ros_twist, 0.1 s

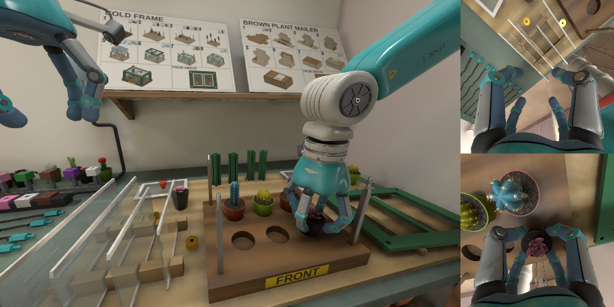R 371 -229 906, 5 -5 -100, -89 -45 -3, 41, tips 0 -28 122, 27 0 123, 0 26 123, -27 0 122. L 392 140 1104, 0 0 -100, 0 -100 0, 63, tips 0 39 123, 38 0 123, 0 -38 123, -38 0 123. Base. Camera 167 -21 1110, 93 -22 -29, -23 -97 0

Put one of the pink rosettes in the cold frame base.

right_twist: {linear: {x: -0.001, y: 0.001, z: 0.004}, angular: {x: 0.00, y: 0.00, z: 0.00}}
right_gripper: {position: 0.027}
right_thumb: {thumb_x: 0.000, thumb_y: -0.050, thumb_z: 0.015}
right_index: {index_x: 0.060, index_y: 0.010, index_z: 0.025}
right_middle: {middle_x: 0.005, middle_y: 0.055, middle_z: 0.020}
right_ring: {ring_x: -0.065, ring_y: 0.010, ring_z: 0.025}
left_twist: {linear: {x: 0.040, y: -0.044, z: -0.042}, angular: {x: 0.00, y: 0.00, z: 0.17}}
left_gripper: {position: 0.061}
left_thumb: {thumb_x: 0.000, thumb_y: 0.000, thumb_z: 0.000}
left_index: {index_x: -0.014, index_y: 0.000, index_z: -0.001}
left_middle: {middle_x: 0.000, middle_y: 0.014, middle_z: -0.001}
left_ring: {ring_x: 0.013, ring_y: 0.000, ring_z: 0.000}
cmd_vel: {linear: {x: 0.000, y: 0.000}, angular: {z: 0.00}}
